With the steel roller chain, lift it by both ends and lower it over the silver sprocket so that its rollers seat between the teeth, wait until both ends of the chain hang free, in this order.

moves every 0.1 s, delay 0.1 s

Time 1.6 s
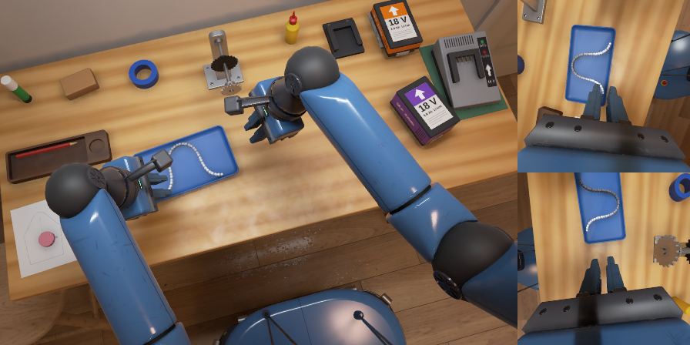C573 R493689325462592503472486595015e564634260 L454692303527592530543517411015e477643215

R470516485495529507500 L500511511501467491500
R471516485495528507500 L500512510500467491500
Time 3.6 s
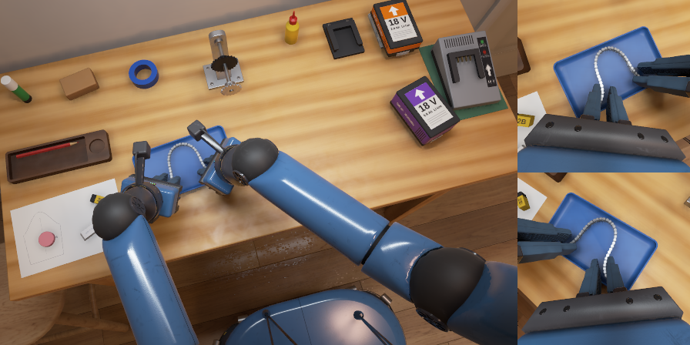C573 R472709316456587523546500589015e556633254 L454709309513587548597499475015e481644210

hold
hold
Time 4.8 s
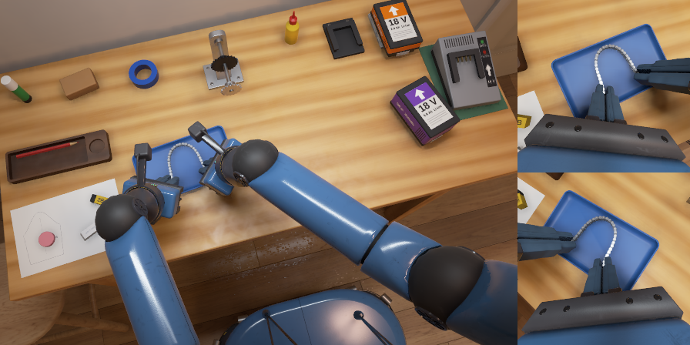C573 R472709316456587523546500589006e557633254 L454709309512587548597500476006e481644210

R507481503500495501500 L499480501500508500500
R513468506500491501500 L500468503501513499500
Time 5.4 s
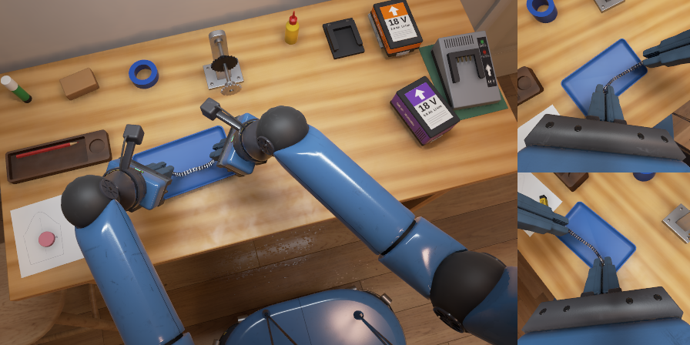C573 R481689320450585514528501596006e566637254 L455689311527585544586499449006e477642217

R525463518500487501500 L509462516501519499500
R526466519500487501500 L511466517501519499500
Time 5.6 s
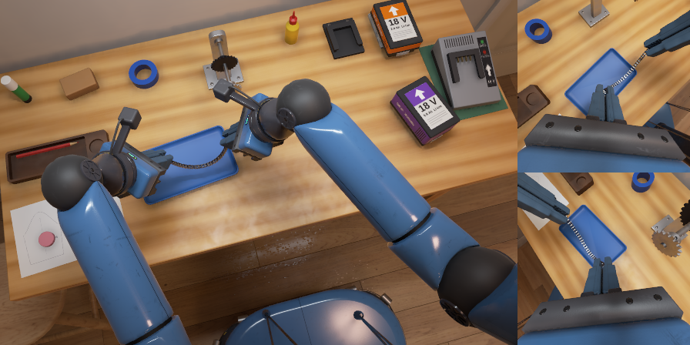C573 R487681324448585509519501598006e567636257 L457681315534585541577499437006e474641223

R527467520500487501500 L512468518501519498500
R526469521500487502500 L512470519501519498500
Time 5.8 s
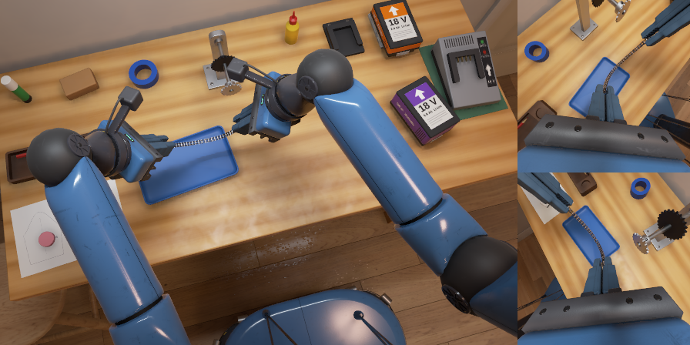C573 R493673328446584504509500600006e568635261 L459674319540584536567499426006e471638230

R525473522500488502500 L512473520501519499500
R524477522500488501500 L512477521501519499500
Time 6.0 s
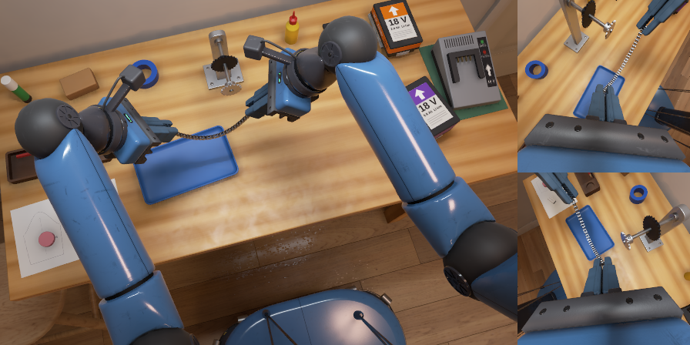C573 R499667333445583499499500600006e569633266 L462667323546583530556499417006e468635237

R523480521500487501500 L511480520501518499500
R518485518500488501500 L508485516501517499500
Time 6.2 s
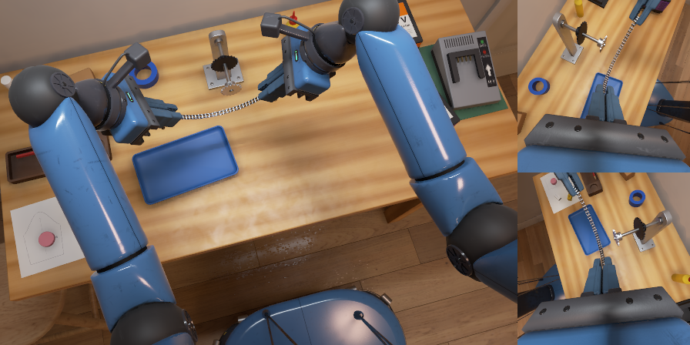C573 R504662337444583494490500599006e570630272 L465662328551583523543499410006e466631244

R513490513500490501500 L506490512501515499500
R509494508500493501500 L504494508501510499500
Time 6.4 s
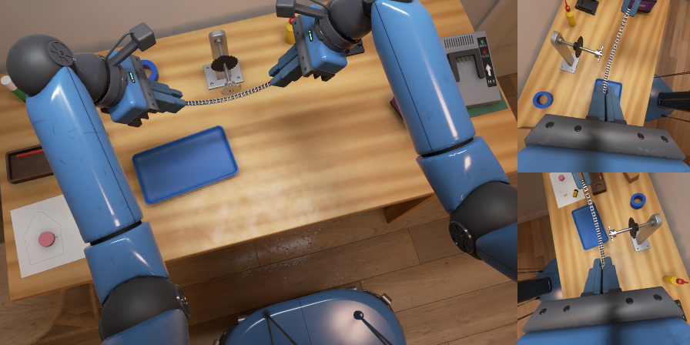C573 R508659341444582489481500598006e570627276 L466660331554582517531499405006e465627250

R505497504 L501497504501505499500
R502499501500499500500 L500499500500502500500
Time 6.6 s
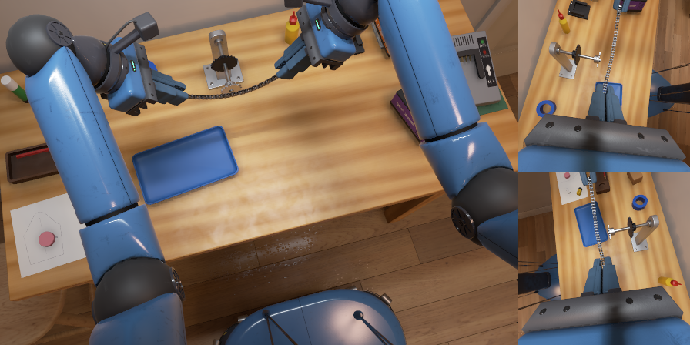C573 R509658343444582487477500597006e570626277 L467659333556582514525500403006e464625252

R500499499
hold
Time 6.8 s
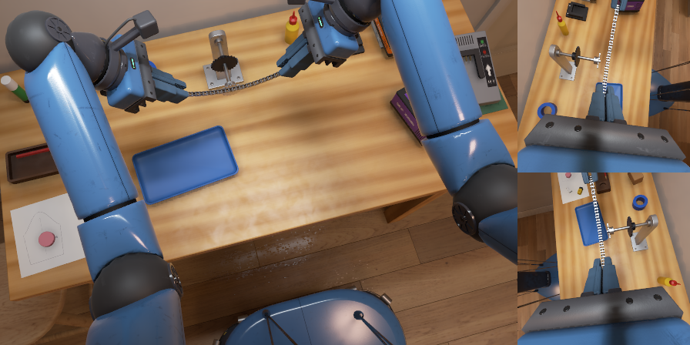C573 R510658343444582486476500597006e570626278 L467659333556582514524500403006e464625252

hold
hold
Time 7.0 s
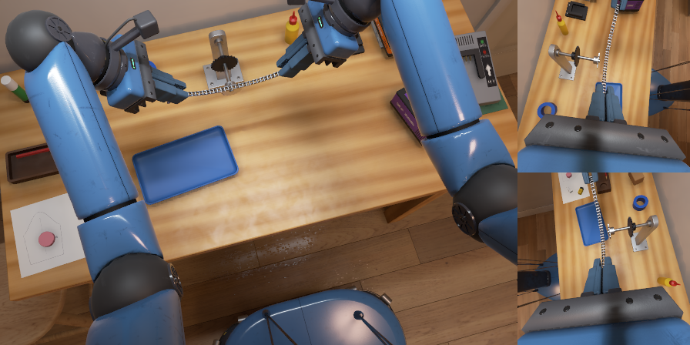C573 R509658343444582486476500597006e570626278 L467659332556582514524500403006e464625252

hold
hold
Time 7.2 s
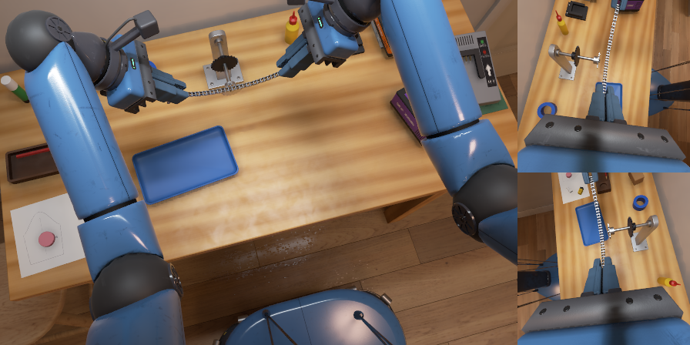C573 R509658343444582486476500597006e570626278 L467659333556582514524500403006e464625252

hold
hold
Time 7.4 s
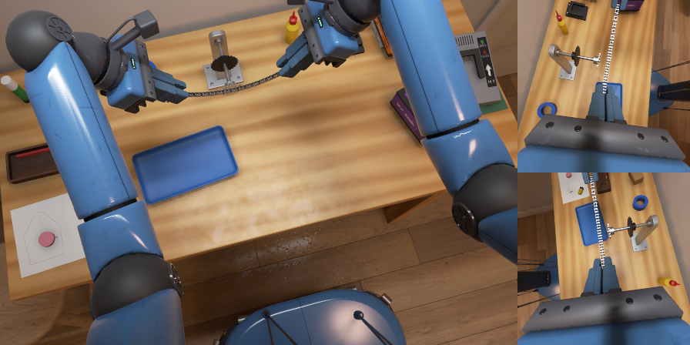C573 R509658343444582486476500597006e570626278 L467659333556582514524500403006e464625252

hold
hold
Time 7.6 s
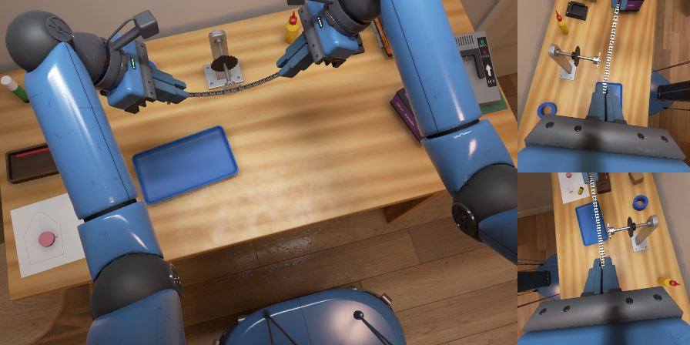C573 R509658343444582486476500597006e570626278 L467659332556582514524500403006e464625252

hold
hold
